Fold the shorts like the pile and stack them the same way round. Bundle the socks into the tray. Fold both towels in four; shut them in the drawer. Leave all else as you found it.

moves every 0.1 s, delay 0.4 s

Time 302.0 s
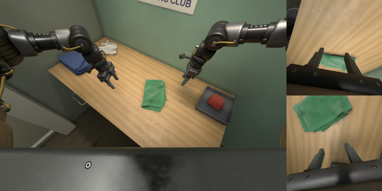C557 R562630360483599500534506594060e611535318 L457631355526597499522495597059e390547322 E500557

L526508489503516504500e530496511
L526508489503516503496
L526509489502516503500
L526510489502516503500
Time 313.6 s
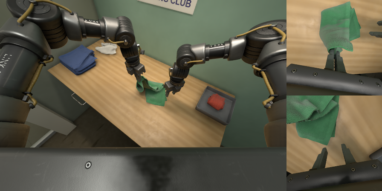C557 R542650345500600500594500534042e591551329 L492626358517599499569488429004e429536332 E500557

R484522494501517500500
R485522495500517500500
R487519496500515500500
R491514497500511500500
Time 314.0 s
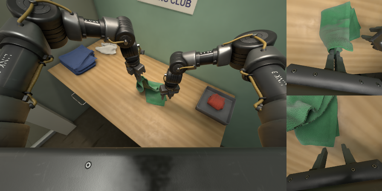C557 R536658343500600499600500509042e586559330 L492626358517599499569488429004e429536332 E500557

R495507498
hold
hold
R500501500
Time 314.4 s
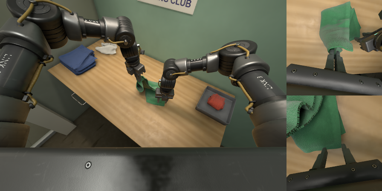C557 R531666341501600499599499487042e581566330 L492626358517599499569488429004e429536332 E500557

hold
R500503500
R500507500
R500511500
R500512500
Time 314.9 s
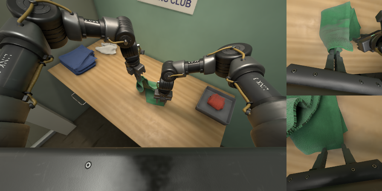C557 R530667340501600499599499484042e581567330 L492626358517599499569488429004e429536332 E500557

R500510500
R500507499
R500504499500501500497
R500503499500501500496
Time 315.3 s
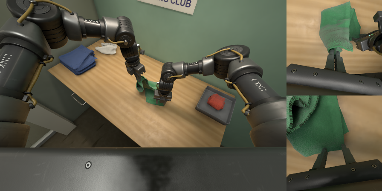C557 R530670341501600499599499484042e580569330 L492626358517599499569488429004e429536332 E500557

R500503499500500500508
hold
hold
hold
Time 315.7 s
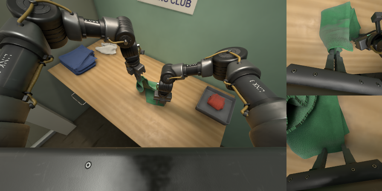C557 R530672341500600500599500484038e580570330 L492626358517599499569488429004e429536332 E500557

R500504500500500500494
R499503500
R498503500500500500490
R497503500 L500501500
R496503501500500500490
R496503501
R496503500
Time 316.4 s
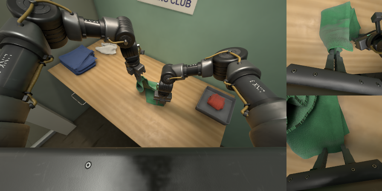C557 R530672341500600500599500484040e580570330 L492626358517599499569488429004e429536332 E500557

R497503500499500499490
R497503500499500500490
R496503501500500500490
R497504500500500500490
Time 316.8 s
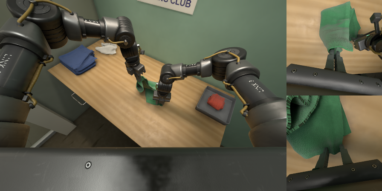C557 R529672341500600500599500484029e579571330 L492626358517599499569488429004e429536332 E500557

R497503500500500500490
R498503500500500500494
R498503500
R498503500
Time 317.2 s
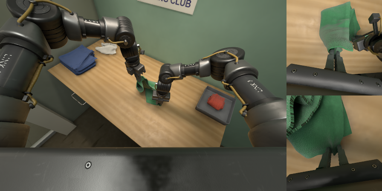C557 R527672341500600500599500484014e577571330 L492626358517599499569488429004e429536332 E500557

hold
hold
R499504500
hold
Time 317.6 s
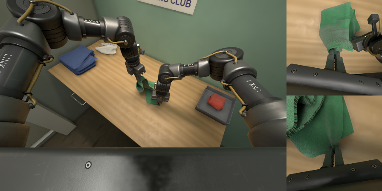C557 R526672341500600500599500484006e577571330 L492626358517599499569488429004e429536332 E500557

R499503500
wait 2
R499496500 L498497501500502500500
R499488499 L496493501500503500500
R499477500499498500500 L493487500501504500500
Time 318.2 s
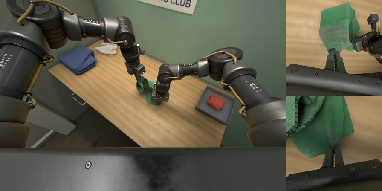C557 R526672341500600500599500484006e576571330 L492626358517599499569488429004e429536332 E500557

R500469500499495500500 L491483499501506500500
R501464500500490500500 L489481498501507501500e492480495
R503463499500486500500 L488482497501508501500
R506464500500483500500 L488484496501508502500
R507465500500483500500 L488485496501508502500
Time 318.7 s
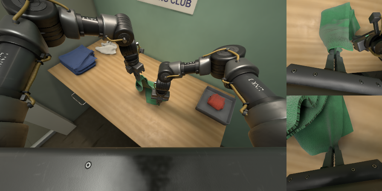C557 R526665341500600499599500486006e578565330 L490622358517599499566488426004e427532331 E500557

R508465501500483500500 L487485496501507502500
R509464501499483499500 L486485495501507502500
R509465501499482499500e508465497 L486486494501508502500
R509466500500483500500e506457494 L486486494501508502500
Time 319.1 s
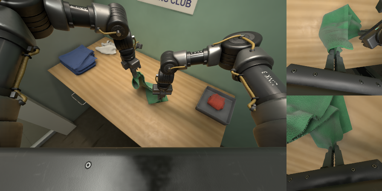C557 R527650341500600500600500506006e582553331 L486615357515599499558490419004e424525329 E500557

R510467500500483500500e507461493 L486487495501508502500
R511468500500483500500e509470492 L486487494501508502500
R509468501499482500500e510473492 L486486495501508502500
R509471500499482500500 L486487494500507502500
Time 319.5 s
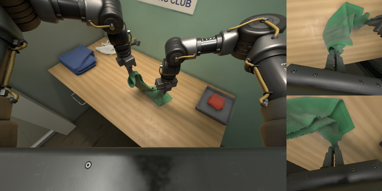C557 R531636342500600499595500530006e585540330 L480609355512599499550493414004e420520326 E500557

R508471500500482500500 L486486494500507502500
R508471500500482500500 L485485494500507503500
R508471499500482500500 L484486494500507503500
R508472499500483500500 L485486493500507503500
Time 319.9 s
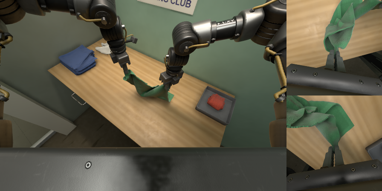C557 R535622342500600499585500552006e589528326 L474603353509600500541496409004e416514324 E500557

R509472500500482500500 L485486493500507503500
R509474500500482500500e505473486 L484486493500507503500
R509475499499482500500e503469484 L483488493501507503500
R509476499499482500500e503473485 L483488492501507502500
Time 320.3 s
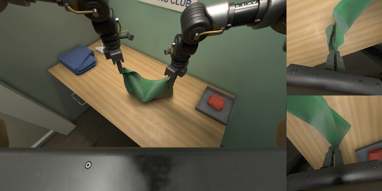C557 R538610342500600500570500572006e593519322 L468597351506600499532497405004e412509320 E500557

R510478499500482500500 L483489492500507502500
R511480499500482500500 L483491492500508502500
R512482499500482500500 L484492492500509502500
R513483500500482500500 L483493492500509501500
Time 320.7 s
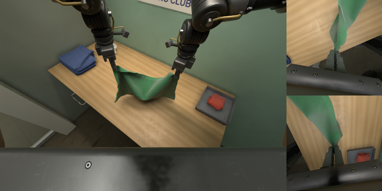C557 R542599341500600499549501587006e594508316 L462591348502600500523499403004e408504316 E500557

R513485499500482500500 L483493491500509500500
R513486498500483500500 L482495490500509500500
R511489498500486500500 L485496492499507500500
R508493499500490500500 L489498494499505500500
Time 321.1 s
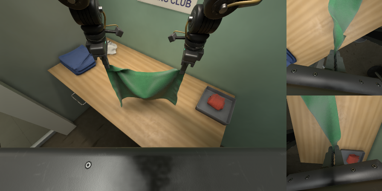C557 R546591341500600499525501597006e598503311 L455587345499600500512500401004e403501312 E500557

R505497500500494499500 L495499497
hold
L500501501500501500500
hold
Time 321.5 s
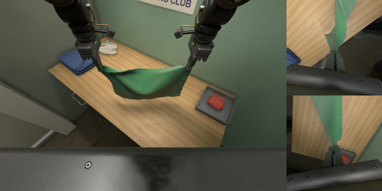C557 R551585341500600500503500600006e602500308 L448584342500600499501499400004e398500309 E500557

hold
hold
hold
hold
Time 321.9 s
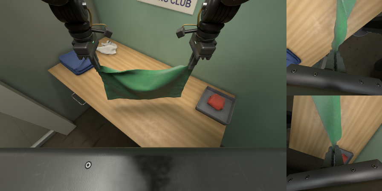C557 R552584341501600500500500600006e602499307 L447584341500600499500499400004e397500309 E500557

hold
hold
hold
hold
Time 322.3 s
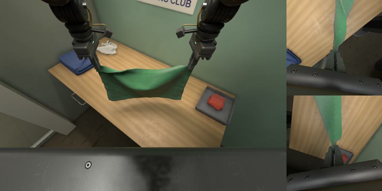C557 R552584341501600500500500600006e601499308 L447584341500600499500499400004e397500309 E500557

hold
R500501500500500501500
hold
hold
